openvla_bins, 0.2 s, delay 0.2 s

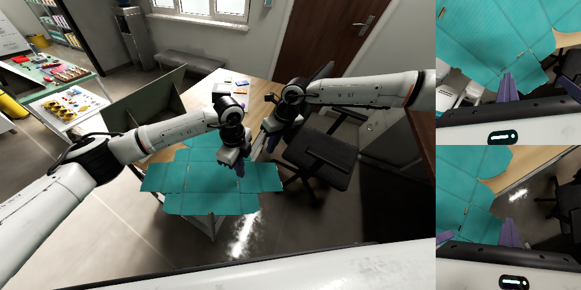R 215 19 600, 0 65 76, 94 -26 22, 0. L 81 101 523, 22 69 69, 55 -67 50, 0. Base. Head -7 50. Camera 1333, 0 -65 -76

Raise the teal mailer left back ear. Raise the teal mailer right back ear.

123 127 128 128 139 141 0 89 112 142 136 149 161 0 128 128 128 128 128
